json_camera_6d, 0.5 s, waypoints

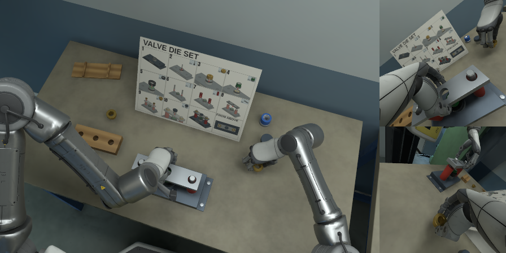R 236 134 1149, 0 41 91, -100 3 -1, 29, tips 15 27 134, 26 72 136, 7 72 135, -11 47 60. L -73 140 1055, 3 43 90, -30 86 -40, 50, tips 13 -17 134, 27 -83 136, 8 -83 135, -11 -46 60. Base. Camera 1157, -1 -41 -91
{"right": {"position": [0.236, 0.134, 1.149], "rotation": [0.034, 0.909, -0.415, -0.999, 0.033, -0.010], "gripper": 0.029, "thumb": [0.015, 0.027, 0.134], "index": [0.026, 0.072, 0.136], "middle": [0.007, 0.072, 0.135], "ring": [-0.011, 0.047, 0.060]}, "left": {"position": [-0.073, 0.140, 1.055], "rotation": [0.953, 0.262, -0.152, -0.302, 0.864, -0.403], "gripper": 0.050, "thumb": [0.013, -0.017, 0.134], "index": [0.027, -0.083, 0.136], "middle": [0.008, -0.083, 0.135], "ring": [-0.011, -0.046, 0.060]}, "base": [0.000, 0.000, 0.000]}

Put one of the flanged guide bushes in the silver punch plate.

{"right": {"position": [0.235, 0.134, 1.147], "rotation": [0.037, 0.909, -0.414, -0.999, 0.035, -0.012], "gripper": 0.014, "thumb": [0.017, 0.058, 0.123], "index": [0.023, 0.055, 0.131], "middle": [0.007, 0.057, 0.130], "ring": [-0.011, 0.047, 0.060]}, "left": {"position": [-0.073, 0.145, 1.062], "rotation": [0.953, 0.261, -0.155, -0.303, 0.863, -0.404], "gripper": 0.036, "thumb": [0.016, -0.048, 0.127], "index": [0.024, -0.066, 0.132], "middle": [0.007, -0.067, 0.130], "ring": [-0.011, -0.046, 0.060]}, "base": [-0.001, -0.001, -0.001]}
